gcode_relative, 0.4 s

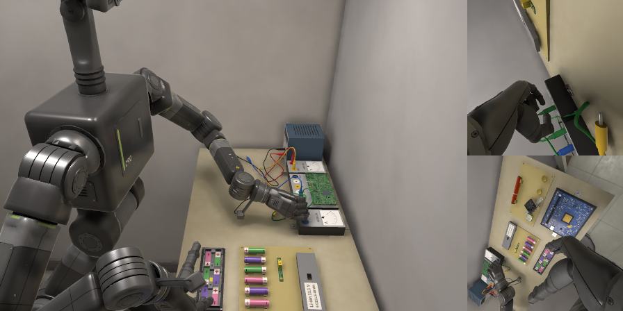R 302 -265 251, 19 94 -29, 23 -33 -92, 96, tips 15 -12 123, 21 106 124, 4 106 125, -13 107 122, -28 104 102. L 521 215 63, 73 59 -35, -62 78 3, 9, tips 18 -30 107, 18 -64 108, 7 -44 73, -10 -39 65, -22 -39 59. Base. Camera 441 -748 835, -13 84 -52, 99 16 1

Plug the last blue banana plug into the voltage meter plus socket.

T2 G91 G1 X-36.8 Y3.4 Z18.0 A-7.5 B5.8 C8.1 S9.2
T2 M100 (middle) 0.0 0.2 1.0
T2 M100 (ring) 0.1 -0.9 0.7
